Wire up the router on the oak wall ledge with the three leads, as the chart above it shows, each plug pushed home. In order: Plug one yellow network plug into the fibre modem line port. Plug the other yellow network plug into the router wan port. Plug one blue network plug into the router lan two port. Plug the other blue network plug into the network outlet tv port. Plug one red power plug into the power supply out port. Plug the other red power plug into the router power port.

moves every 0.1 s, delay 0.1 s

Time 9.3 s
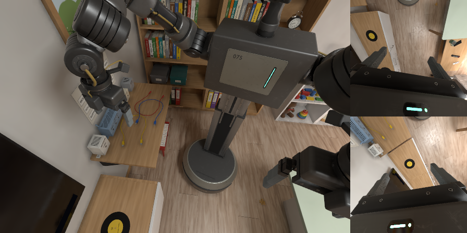C552 R451606328499600499592500460110e461533391 L559589267500600500591500458110e599532317

R495517477497488506500e493516485
R495522470495486507500e491521484
R494526464493484508500e489526482
R494528460492482510500e488530481
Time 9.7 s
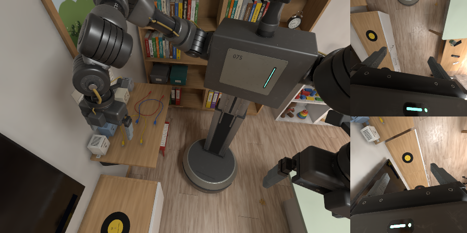C552 R450614317491599493597507478110e459540385 L559589267500600500591500458110e599532317

R494530457491481511500e488535479
R494531456491482512500e487541480
R493532455490483513500e487545481
R492532457490484514500e488547484
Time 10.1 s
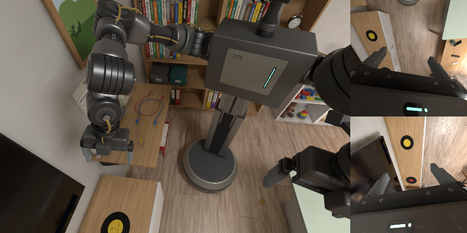C552 R448627298480595476598521503110e454555376 L559589267500600500591500458110e599532317

R489532461490486515500e488552487
R485531466490489516500e489555489
R481531474492493516500e491555493
R477530483494496517500e493554496
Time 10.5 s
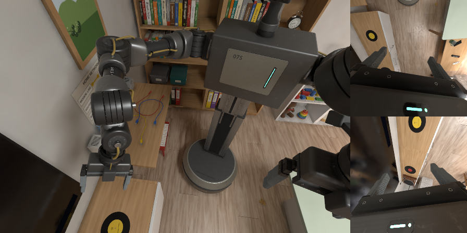C552 R443641282467585459589543516110e450576369 L559589267500600500591500458110e599532317

R474530492496499517500e494554501
R471530502499502517500e495553503
R468529511501504516500e497551507 Le502498499
R468529518503506515500e498548510
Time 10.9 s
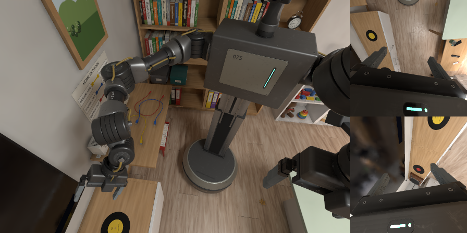C552 R432654280448573456576563515110e448598368 L559589267500600500591500458110e598532317

R469527524505507514500e500542511
R472525527507507513500e501538511
R475522528508507511500e503533510
R480518527507507508500e503526509
